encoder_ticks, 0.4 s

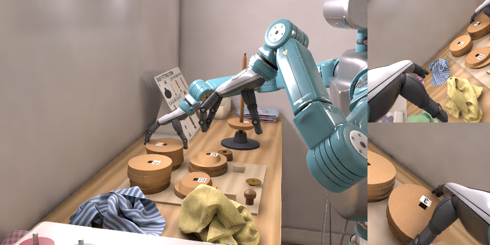R joints 88 31 -86 76 57 -50 54, 681 -139 853, 2 18 -98, 100 6 4, 96, tips 15 -22 117, 22 116 118, 4 111 122. L joints 57 66 -6 138 76 -109 49, 409 320 1052, 0 0 -100, -100 0 0, 96, tips 15 12 123, 21 -106 124, 4 -106 125. Torso joints 231. Base. Camera 313 1260 1289, 21 -95 -24, -98 -22 2
3053,2400,1069,2909,2691,1475,2663,96,15,-22,117,22,116,118,4,111,122,2694,2802,1974,3616,2910,808,2601,96,15,12,123,21,-106,124,4,-106,125,231,0,0,2048

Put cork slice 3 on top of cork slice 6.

3089,2394,1089,2944,2716,1424,2654,96,15,-4,123,21,100,124,4,105,123,2693,2802,1975,3616,2909,808,2600,96,15,12,123,21,-106,124,4,-106,125,231,0,0,2048
